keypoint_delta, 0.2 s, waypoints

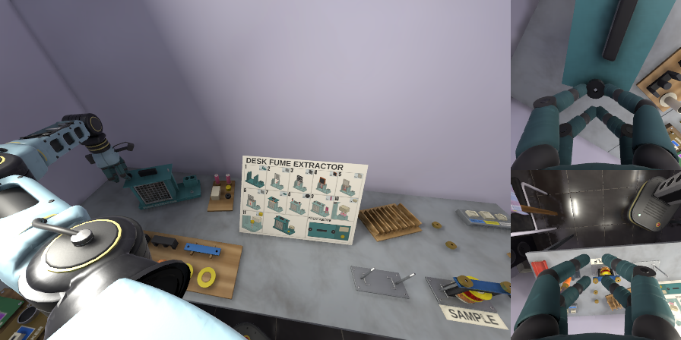R 626 306 -66, 0 100 0, -98 0 20, 15, tips 19 -16 131, 19 16 131, -19 16 131, -19 -15 131. L -521 464 475, 0 100 0, 55 0 -84, 19, tips 19 17 130, 19 -18 131, -19 -4 130, -19 5 130. Base. Head 36 42. Camera 628, 0 67 74, 100 0 0

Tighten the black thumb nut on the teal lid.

R500500501504500499495500500t500500500i500501500m500500500r500499500 L498502503489500510512501489t499463476i500550455m500544449r500456452 B500500500
